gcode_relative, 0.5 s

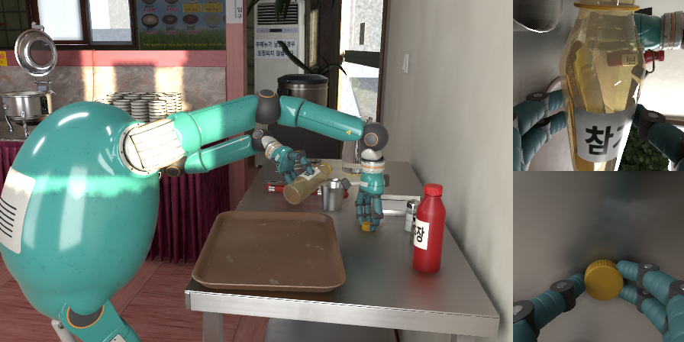R 511 -532 19, 1 -1 -100, 53 85 0, 26, tips 0 -18 145, 12 24 146, -12 24 146. L 469 -350 108, -12 -93 -35, -20 -32 93, 52, tips 0 35 145, 12 -33 146, -12 -34 146. Camera -521 -1188 480, 66 70 -26, 73 -69 0

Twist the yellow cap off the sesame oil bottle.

T1 G91 G1 X0.0 Y-0.1 Z-1.1 A0.0 B0.0 C0.0 S10.6
T2 G91 G1 X0.0 Y0.0 Z0.0 A0.0 B0.0 C0.0 S36.6
